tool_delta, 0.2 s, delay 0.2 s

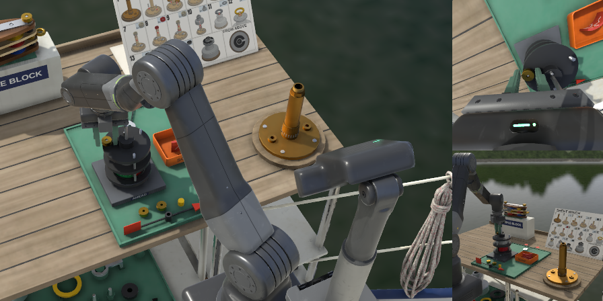R -206 1419 1239, 0 100 1, 98 0 18, 31. Base. Camera 1580, 5 76 65, 100 -6 0

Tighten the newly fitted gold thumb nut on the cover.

R500500500501500388500 B500500500
